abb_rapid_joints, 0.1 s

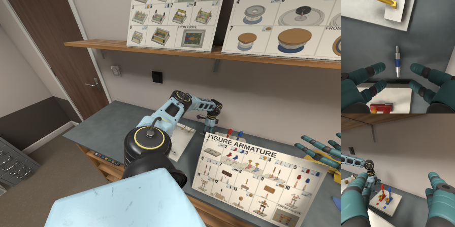R joints 68 -2 -53 42 -55 45 -167, 643 164 337, 21 97 -8, 98 -21 0, 112, tips 19 -66 131, 19 66 131, -19 66 131, -19 -66 131. L joints 77 59 -104 49 -78 66 41, 499 541 45, -1 0 -100, 61 79 -1, 40, tips 19 27 113, 19 -29 114, -19 -29 115, -19 28 114. Torso joints 803. Base. Head 72 38. Camera 81 85 655, 23 75 -62, 95 -30 0
T_ROB_R: MoveAbsJ [67.9,-1.6,-52.7,42.3,-55.3,45.2,-166.8], vmax, fine, tool0;
T_ROB_R: g_MoveTo 111.7;
T_ROB_R: Set_thumb [18.6,-66.0,131.1];
T_ROB_R: Set_index [18.6,65.9,131.1];
T_ROB_R: Set_middle [-18.6,65.8,131.2];
T_ROB_R: Set_ring [-18.6,-65.9,131.1];
T_ROB_L: MoveAbsJ [76.6,59.2,-104.4,49.4,-77.8,66.2,40.9], vmax, fine, tool0;
T_ROB_L: g_MoveTo 40.0;
T_ROB_L: Set_thumb [18.6,27.5,112.5];
T_ROB_L: Set_index [18.6,-28.7,114.2];
T_ROB_L: Set_middle [-18.6,-29.2,114.6];
T_ROB_L: Set_ring [-18.6,28.3,114.2];
Set_torso [802.5];
Set_base [0.0,0.0,0.0];
Set_head [72.4,38.3];

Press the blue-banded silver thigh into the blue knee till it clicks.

T_ROB_R: Set_thumb [18.6,-65.8,131.2];
T_ROB_R: Set_index [18.6,65.7,131.2];
T_ROB_R: Set_middle [-18.6,65.7,131.2];
T_ROB_R: Set_ring [-18.6,-65.7,131.2];
T_ROB_L: MoveAbsJ [76.2,59.1,-104.5,49.5,-77.9,65.5,41.2], vmax, fine, tool0;
T_ROB_L: g_MoveTo 33.7;
T_ROB_L: Set_thumb [18.6,23.5,110.5];
T_ROB_L: Set_index [18.6,-22.7,112.2];
T_ROB_L: Set_middle [-18.6,-23.2,112.6];
T_ROB_L: Set_ring [-18.6,22.3,112.2];
